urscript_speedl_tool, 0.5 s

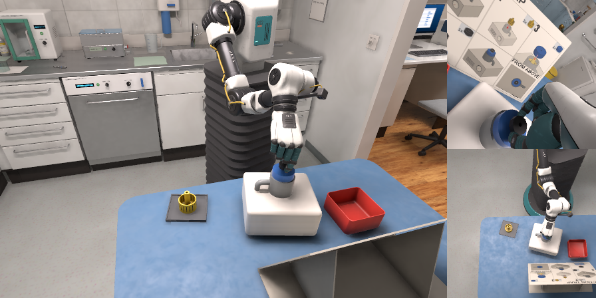R 174 429 587, -7 100 -1, 7 0 -100, 13, tips 16 27 124, 15 66 125, 7 44 64, -10 42 57, -21 41 52. Base. Camera 623, 1 55 84, 100 -2 0

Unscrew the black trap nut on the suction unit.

speedl(in_tool([0.001, -0.004, 0.000, -0.54, -0.53, -2.07]), a=5)
rq_move(255)
set_thumb([0.000, 0.000, 0.000])
set_index([0.000, 0.000, 0.000])
set_middle([0.000, 0.000, 0.000])
set_ring([0.000, 0.002, -0.002])
set_little([-0.001, 0.002, -0.002])
set_base([0.000, 0.000, 0.000])
